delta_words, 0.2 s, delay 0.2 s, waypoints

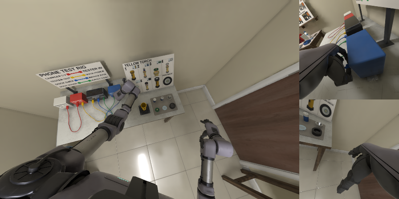R 376 744 61, 0 100 0, 30 0 96, 96, tips 15 -12 123, 26 105 124, 5 106 125, -16 106 122, -40 102 103. L -274 843 364, -9 98 16, 89 1 45, 3, tips 12 -34 108, 22 -59 111, 5 -45 62, -12 -43 56, -28 -41 51. Base. Head 17 69. Camera 876, 0 93 36, 100 0 0

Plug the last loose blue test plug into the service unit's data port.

R right 0 tipaway 0t500500500 L down 1 tipaway 0 open 7t501506500i501494499m500501501r500501502l500500501 B500500500 E496497
